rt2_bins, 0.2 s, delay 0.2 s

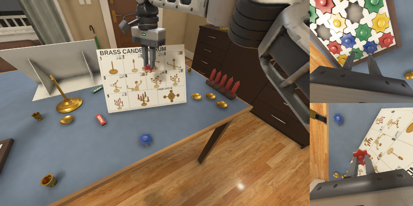R 567 -75 248, 0 0 -100, 72 69 0, 20. L 329 529 82, 0 0 -100, 92 -40 0, 37. Base. Camera 122 -15 446, 73 -13 -67, -18 -98 0

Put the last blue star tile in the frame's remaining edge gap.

0 128 128 128 128 128 128 255 131 91 127 129 128 121 169 128 128 128
